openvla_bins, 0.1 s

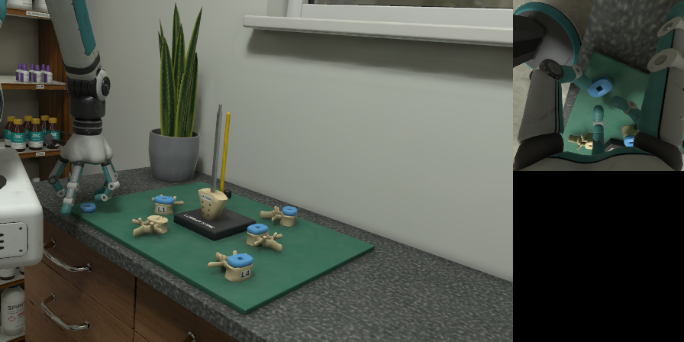R -376 62 1053, -10 97 24, 95 2 32, 44, tips 0 -30 132, 111 -36 131, 17 24 132, -18 24 132, -112 -36 130. Base. Camera 391, 10 -96 -24

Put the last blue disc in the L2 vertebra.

128 130 129 128 128 128 72 128 128 128 128 128 128 128 128 128 128 128 128 128 128 128 128 128 128
